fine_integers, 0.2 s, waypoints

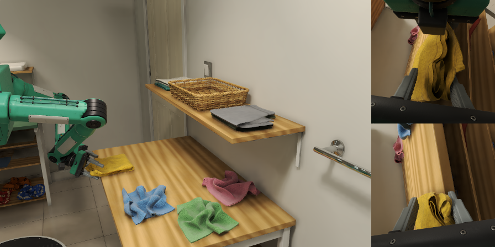R 473 -116 26, 80 -44 -40, -45 -1 -89, 52. L 464 12 24, 66 -72 -22, -32 0 -95, 52. Base. Camera 374 -1534 679, 34 89 -30, 93 -36 -2
47321,-11583,2571,-13951,18472,-13768,5183,46444,1214,2354,-10548,19706,-17301,5227,0,0,0

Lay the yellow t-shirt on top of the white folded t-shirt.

46958,-11627,1954,-14009,18384,-13700,2585,46407,1218,1789,-11050,20009,-17147,2431,41,-3,1
